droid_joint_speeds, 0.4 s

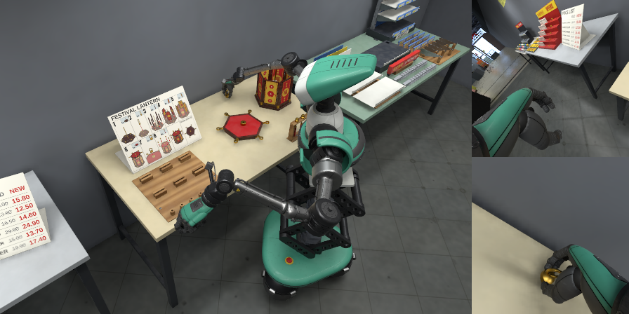R joints 98 70 -124 59 74 -34 58, 525 -665 11, 0 1 -100, 65 -76 -1, 22, tips 16 28 124, 24 65 125, 6 66 125, -10 40 62, -21 40 55. L joints 125 87 -94 92 74 -80 30, 498 545 323, 0 0 -100, -90 -45 0, 44, tips 15 -17 125, 24 -77 126, 7 -77 125, -10 -40 66, -21 -39 59. Torso joints 222. Base. Camera 313 1236 1323, 6 -72 -69, -99 -10 3

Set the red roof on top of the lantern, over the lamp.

[0.33, 0.31, 0.17, 0.48, -0.08, -0.23, -0.49, 0.92, -0.002, -0.011, 0.005, -0.001, 0.007, 0.003, -0.002, 0.003, 0.001, 0.000, 0.002, -0.009, -0.001, 0.002, -0.005, -0.23, -0.05, -0.06, 0.47, -0.16, 0.11, 0.57, 0.53, 0.000, 0.000, 0.000, 0.000, 0.000, 0.000, 0.000, 0.000, 0.000, 0.000, 0.000, 0.000, 0.000, 0.000, 0.000, 0.000, 0.000, 0.000, 0.000]
